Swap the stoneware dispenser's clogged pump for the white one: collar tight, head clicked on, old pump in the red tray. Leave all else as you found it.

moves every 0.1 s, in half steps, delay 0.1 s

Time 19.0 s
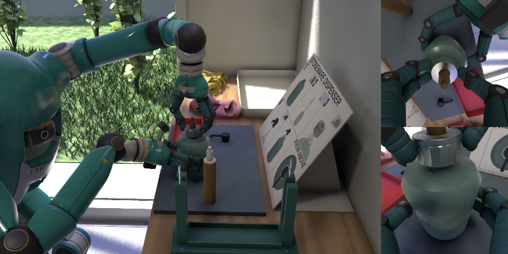C526 R496642499581537546550500413078t500450645i512545646m488546647e412641410 L495622500500600500418500558036t500527646i512474647m488474647e474578571

L502502499500562500500t500499500i500505500m500502500
L502500499499522498500i500505500m500500499
Lt500493498i500503499m500505499
Lt500481494i500510497m500513496
L500500500500492500500t500476491i500514495m500516495
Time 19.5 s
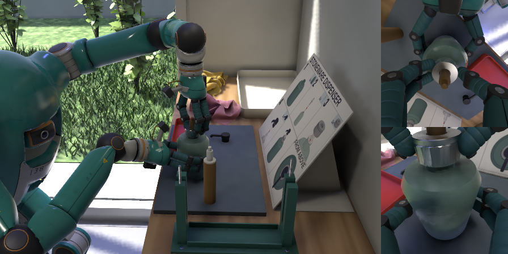C526 R496642499581537546549500413078t500450645i512545646m488546647e412641410 L495622500500600499445500584032t500527646i512478647m488477647e474579571

L500500500500456500500
L502500499501416502500t500476490i500516494m500517494
L502498499501398502500t500477491
L502498499500392500500e494482502
L501498502498392501500
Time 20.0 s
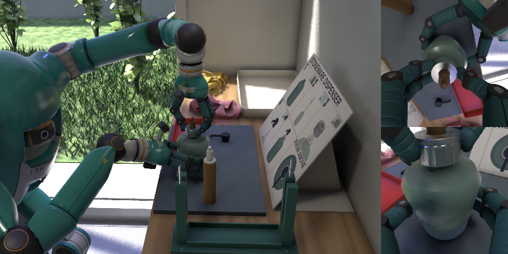C526 R496642499581537546550500413078t500450645i512545646m488546647e412641410 L495622500500600500407500537029t500525646i512479646m488478646e474578571

L501498502498392501500
L500498500498392501500t500476490i500516494m500518494
L500498500500392500500
L500498500500394503500
L500498500500394503500t500474490i500517494m500519494
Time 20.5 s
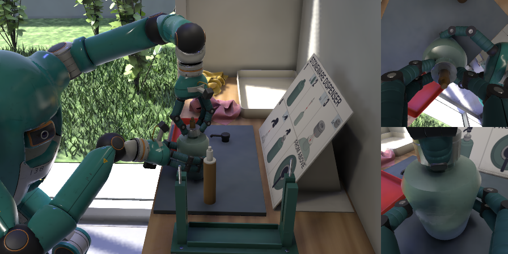C526 R496642499581537546550500413078t500450645i512545646m488546647e412641410 L495622500500600500419500441029t500524646i512479646m488478646e473575571

L501498502498392501500e494482502
L500498500498394501500
L500498500498392501500
L500498500498392501500t500473489i500518493m500520493
L500498500498392501500
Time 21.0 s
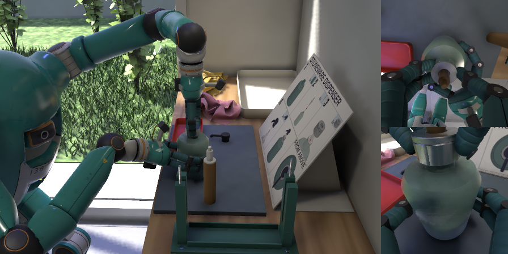C526 R496642499581537546550500413078t500450645i512545646m488546647e412641410 L495622500500600500506500400029t500524646i512479646m488478646e472572571

L500498500498394501500t500472488i500519493m500521492e493482501
L500498500498394501500
L500498500500392500500
L500498500500392500500
L500498500498392501500
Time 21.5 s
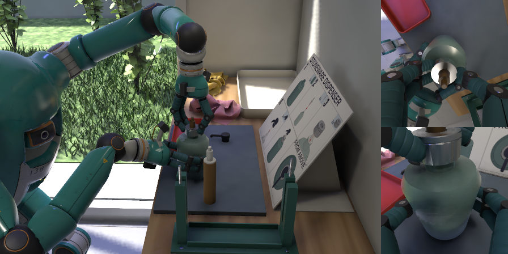C526 R496642499581537546550500413078t500450645i512545646m488546647e412641410 L495622500500600500587500451029t500524646i512479646m488478646e470568571

L500498500498392501500e492480499
L500498500500392500500
L502498499500394500500
L502498499498392501500
L502498499500392500500
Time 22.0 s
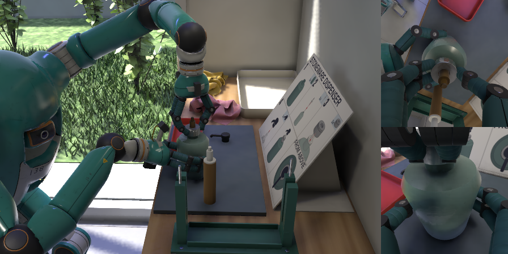C526 R496642499581537546550500413078t500450645i512545646m488546647e412641410 L495621500499600500588501547029t500524646i512479646m488478646e468564571

L502498499500392500500t500479492i500515495m500516495
L503498500500394500500t500493498i500505499m500506499e486476495
L503498500498400501500t500501500i500499500m500499500
L503498500500438500500t500502500i500498500m500498500
L503498500500484500500t500503500i500497500m500497500
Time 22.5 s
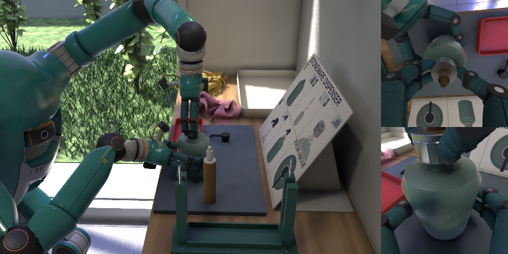C526 R496642499581537546549500413078t500450645i512545646m488546647e412641410 L495621500500600499515501599032t500526646i512477647m488476647e466559570

L501500502500538500500t500503500i500496500m500496500
L500502500502580499500t500506500i500493500m500494500
L500502500502598499500t500504500i500495500
L500500500500602500500
L500500500500602500500
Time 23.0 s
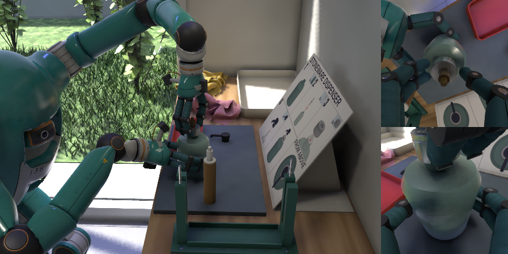C526 R496642499581537546549500413078t500450645i512545646m488546647e412641410 L495621500500600500564500577044t500532646i512470647m488470647e467561570

L500502500502602499500
L500502500502602499500e504510502
L500500500499602498500
L500500500500602500500
L500502500502600499500
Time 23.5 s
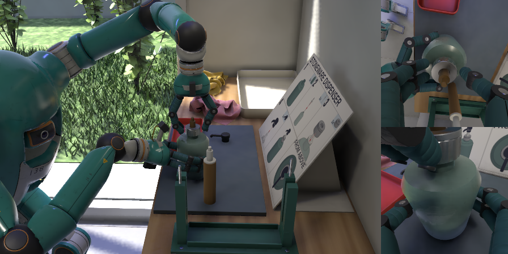C526 R496642499581537546549500413078t500450645i512545646m488546647e412641410 L495621500499600499600500493045t500532646i512470647m488470647e469565571

L500500497500600497500
L500500500502600499500
L500500500500602500500e504510502
L500502500500602500500
L500500500499600498500
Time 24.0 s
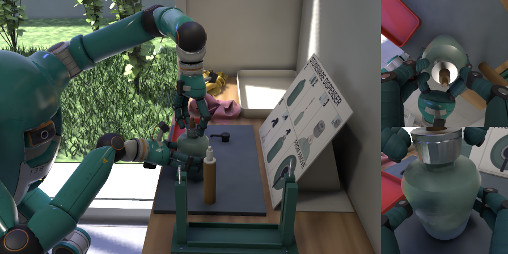C526 R496642499581537546549500413078t500450645i512545646m488546647e412641410 L495621500499600500552500415045t500532646i512470647m488470647e471569571

L500500500502602499500
L500500500502602499500
L502502499500602500500t500495500i500505500m500505500
L500502500500602500500t500494500i500506500e503508500
L500500500500602497500t500494500m500505500
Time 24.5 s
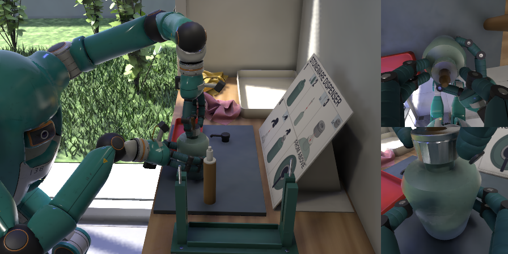C526 R496642499581537546549500413078t500450645i512545646m488546647e412641410 L495621500499600500461499408041t500530646i512471647m488471647e472573571

L500500500500600497500t500494500i500506500m500505500
L500500500500594500500t500499500i500506500m500505500
L500500500501560502500t500499499i500506500m500505500
L500500500500522500500t500493498i500504499m500503499
Lt500482494i500511496m500510497
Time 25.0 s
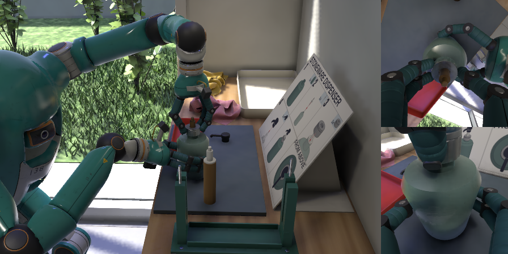C526 R496642499581537546549500413078t500450645i512545646m488546647e412641410 L495621500500600500409500458033t500527646i512477648m488477647e473575571

Lt500473490i500518493m500517494
L502500499500492500500t500471487i500521491m500520492
L502500499500458500500t500472488i500522492
L503498500500422500500e494484499
L501498502498402501500
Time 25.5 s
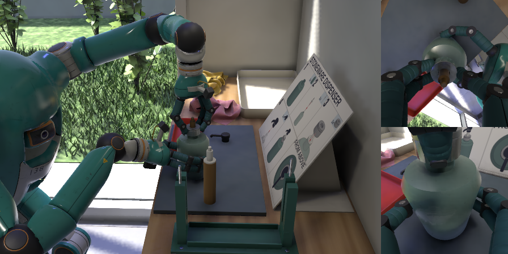C526 R496642499581537546549500413078t500450645i512545646m488546647e412641410 L495621500500600500420500440029t500524645i512478647m488478646e473575571

L503498500498398501500
L501498502500400503500
L501498502498400501500
L501498502500400500500
L501498502500400500500e493482498
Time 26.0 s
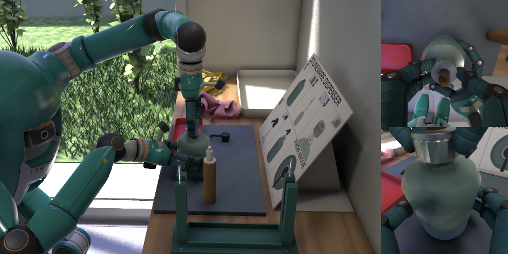C526 R496642499581537546550500413078t500450645i512545646m488546647e412641410 L495621500500600500500500400029t500524645i512478647m488478646e472572572

L500498500498398501500
L501498502498400501500
L501496502498400501500
L501498502498400501500
L500498500498400501500e492480499
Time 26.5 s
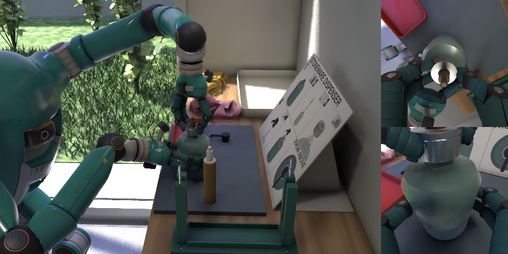C526 R496642499581537546550500413078t500450645i512545646m488546647e412641410 L495621500500600500581500441029t500524645i512478647m488478646e471568571

L500496500500398500500
L500496500500398500500
L501496502498400501500
L501500502498400501500
L500502500498400501500
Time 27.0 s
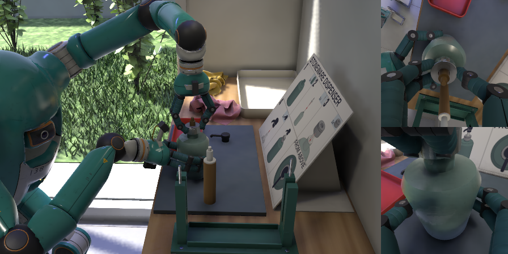C526 R496642499581537546550500413078t500450645i512545646m488546647e412641411 L495621500500600500595500531029t500524645i512478647m488478646e469564571

L499500498498400501500
L500498500500408503500e489480493
L501496502501442502500
L502492499500478500500
hold
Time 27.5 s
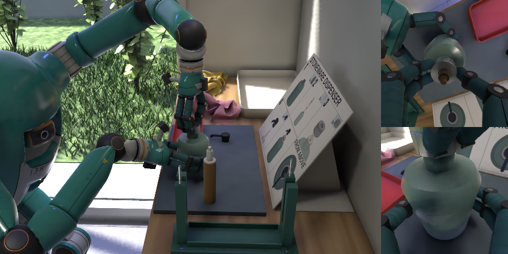C526 R496642499581537546550500413078t500450645i512545646m488546647e412641410 L495620500500600500551500586029t500524645i512478647m488478646e466560570

hold
L500500500
hold
L500496500
L500482500500504500500
L500462500500510500500
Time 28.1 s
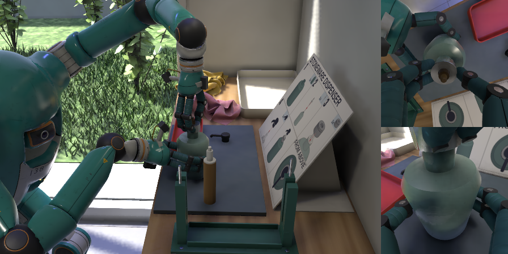C526 R496642499581537546550500413078t500450645i512545646m488546647e412641410 L495619500500600500551501586029t500524645i512478647m488478646e466560570

L505440503500516500500
L515432513500522500500
L537462537502526499500
L557502560502526499500
L568526571500526500500
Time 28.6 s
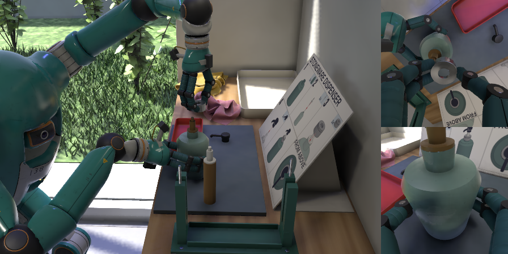C526 R496642499581537546550500413078t500450645i512545646m488546647e412641411 L500607505500600500566500575029t500524645i512478647m488478646e465557571

L569530573500528500500
L564538566502528499500
L556552558502530499500
L538574539502532499500
L520592520502532499500
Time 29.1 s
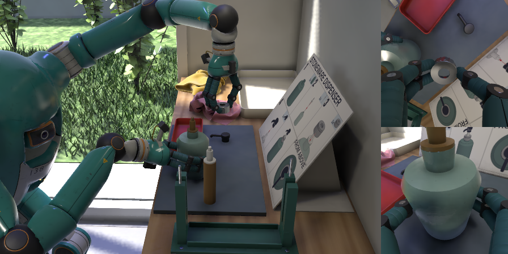C526 R496642499581537546550500413078t500450645i512545646m488546647e412641410 L517618523499600500584501555029t500524645i512478647m488478646e469565580

L506600508502532499500e514536515
L502600503500530500500e511538514
L500592500499526498500e512536509
L499582498500522500500
L500558500500516500500
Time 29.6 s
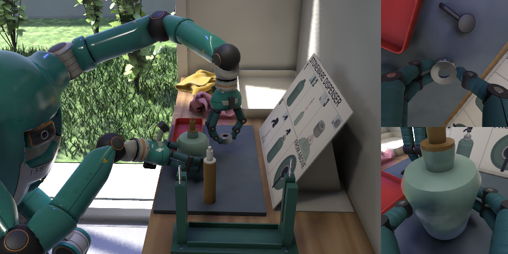C526 R496642499581537546550500413078t500450645i512545646m488546647e412641410 L519644524500600500595500530029t500524645i512478647m488478646e473576584

L500538500t500479492i500517494m500515495
L500520500t500493498i500506499m500505499
Lt500501500i500499500m500499500
L500502500t500502500i500498500m500498500
Lt500503500i500497500m500497500
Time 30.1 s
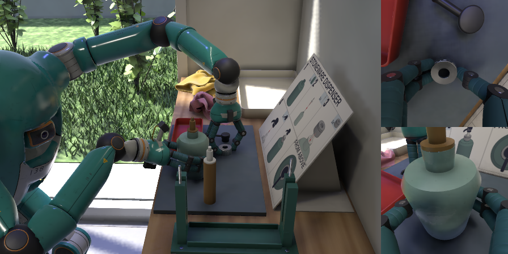C526 R496642499581537546550500413078t500450645i512545646m488546647e412641410 L519651524500600500597500525032t500526646i512476647m488477647e474580584

Lt500504500i500496500m500496500
Lt500509500i500491500m500491500
Lt500507500
Lt500504500i500495500
Lm500498500
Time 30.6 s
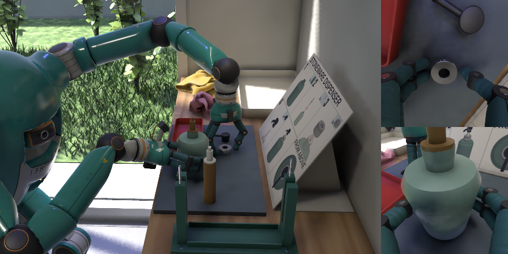C526 R496642499581537546550500413078t500450645i512545646m488546647e412641410 L519651524500600500597500526049t500534646i512468647m488468647e474580584

L502492499
L502472499
L500448500494502499500t500495500i500506500m500505500
L500422503486502495500
L498402501481500495500t500495500m500505500
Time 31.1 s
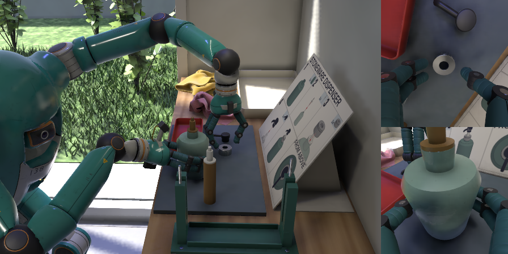C526 R496642499581537546550500413078t500450645i512545646m488546647e412641410 L519643524500600497597500525046t500532646i512469647m488469647e473578585

L498394501475500494500t500494500i500506500m500505500
L493394498472500494500m500505500
L479400493468500492500t500495499i500505499e470468556
L461416482465500491500t500498500i500501500m500501500
L442438472463500491500m500501500
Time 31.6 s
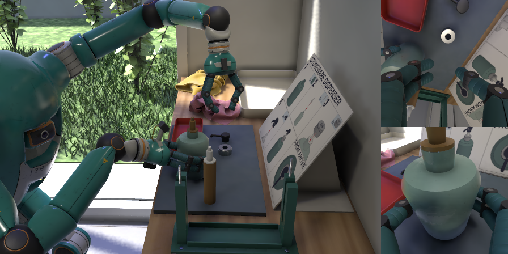C526 R496642499581537546550500413078t500450645i512545646m488546647e412641410 L516615523508596472597500525031t500525645i512477647m488476647e467569598

L426458461461500492500
L416474457464500493500
L421486460468500495500
L437492468474500495500
L460496481483500498500
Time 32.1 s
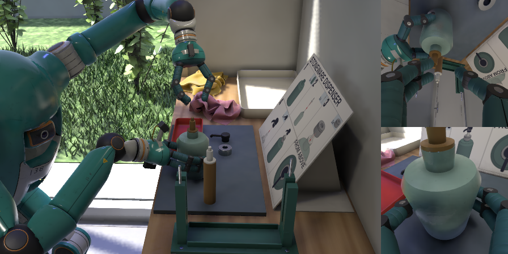C526 R496642499581537546550500413078t500450645i512545646m488546647e412641410 L496606512515581443597500526031t500524646i512476647m488476647e459569614

L483498491
L498500497497502500500
hold
hold
hold
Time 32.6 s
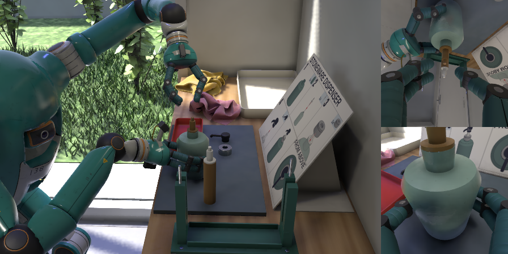C526 R496642499581537546550500413078t500450645i512545646m488546647e412641410 L492605510516577438597500525031t500524646i512476647m488476647e458569617

hold
hold
L503502500
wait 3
L503514490i500501500m500501500
L504528482503498500500
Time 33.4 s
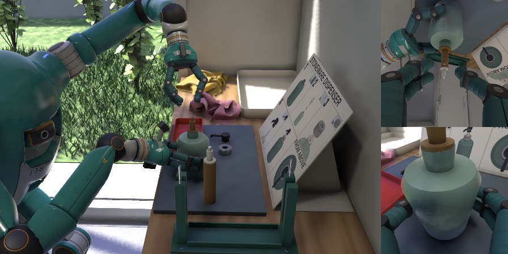C526 R496642499581537546550500413078t500450645i512545646m488546647e412641410 L493606510516577438597500525031t500524646i512476647m488476647e458570617

L506542472
L509548465t500495500i500505500m500504500e519502470
L508544468i500506500m500505500
L507530477t500494500i500506500
L504516489t500494500i500506500m500505500
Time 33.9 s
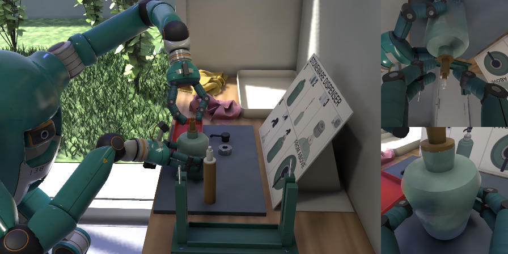C526 R496642499581537546550500413078t500450645i512545646m488546647e412641411 L494617503516578440597500526023t500521646i512481647m488480647e462571611

Lt500495500i500506500m500505500
Lt500494500i500506500m500505500
L500502500t500494500i500506500m500505500
Lt500494500i500506500m500505500
Lt500498499i500503499m500501500
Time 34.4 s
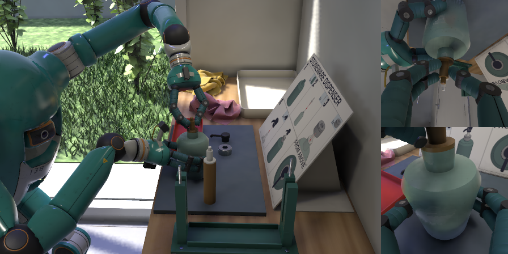C526 R496642499581537546550500413078t500450645i512545646m488546647e412641411 L495618502516578439597500526010t500514646i512487648m488486647e463571610

L500502500t500494497i500506497m500504498
Lt500489494i500510495m500508496
L502498499t500486494i500511495m500510496
L502484499t500487494
L502464499i500508497m500510496
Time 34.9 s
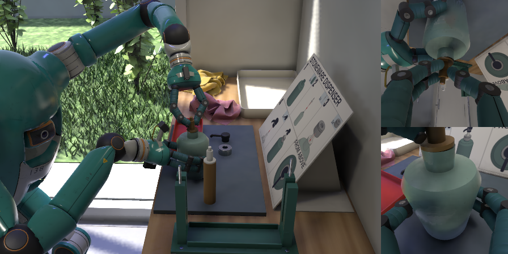C526 R496642499581537546550500413078t500450645i512545646m488546647e412641411 L495617502516578440597501526006t500512645i512491646m488486647e463571610

L502438499
L502418499
L502404499
L501398502
L501404512499504496500t500490496i500507497m500509496e485468494
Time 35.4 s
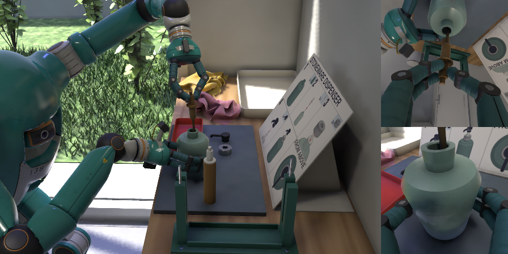C526 R496642499581537546550500413078t500450645i512545646m488546647e412641410 L495597502516578440597501526006t500512645i512492646m488486647e462566608

L499422528498510491500t500492497i500506498m500508497
L498470560499520486500i500504498
L497516584498526481500t500494498m500509497
L497538594497530480500
L495540595497530480500t500495498i500499501
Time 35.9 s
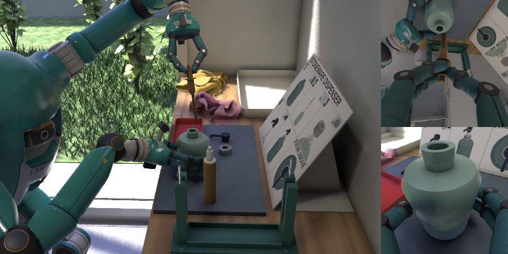C526 R496642499581537546550500413078t500450645i512545646m488546647e412641410 L494588516515575436599489510002t500510645i512497644m488486647e456566617

L495540595498532478500t500494497i500500501
L495540595498532478500t500493497i500501500m500511496
L497540594498530478500t500491496i500503499
L497540594498530478500i500503498m500512495
L496540592498532478500t500490496i500503499m500513495
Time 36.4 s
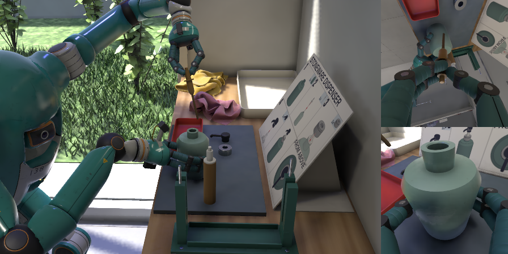C526 R496642499581537546550500413078t500450645i512545646m488546647e412641410 L493598542510571430594469482001t500510645i512497644m488486647e441576637

L496536586497530480500
L499528570498522484500t500492497i500501500m500512496
L500520548500520484500t500493497i500499500m500511496
L501512524505540461500t500497499i500497501m500508497
L501504507507562434500t500498499i500496501
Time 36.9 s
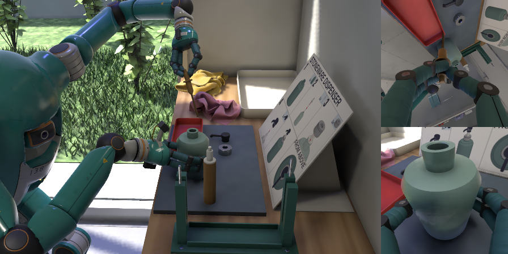C526 R496642499581537546550500413078t500450645i512545646m488546647e412641410 L492606560505568427579453461001t500510645i512498643m488486647e428579645

L502500499508572423500t500497499i500498501m500509497
L502500499507574421500t500495498
L502500499506576419500t500493497i500501500m500510497
L500500500506574419500t500491496i500503499m500510496
L500500500506574419500t500490496m500511496
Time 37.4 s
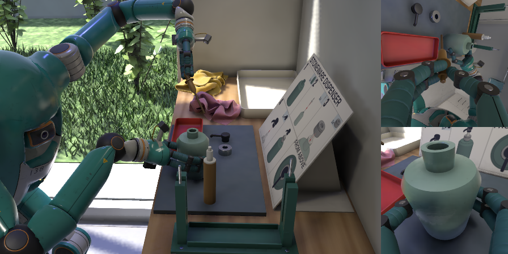C526 R496642499581537546550500413078t500450645i512545646m488546647e412641410 L492606560504568427492428432003t500511645i512496644m488487646e428579645

L500502500507574418500t500489495i500504498m500512495
L500502500507574418500
L500504500507570424500m500513495
L500518500504550446500
L500536500504530469500
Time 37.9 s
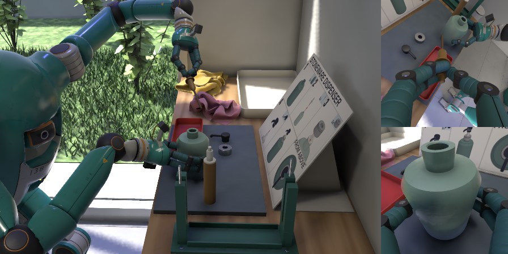C526 R496642499581537546550500413078t500450645i512545646m488546647e412641410 L492607560505568427413467463000t500510645i512499643m488486647e428579646

L500550500503522478500t500492497i500500501m500512496
L501558502502522476500t500496499i500497502m500509497
L501562502502524473500t500497499i500496502m500508497
L500560500502524473500
L500552500503520478500
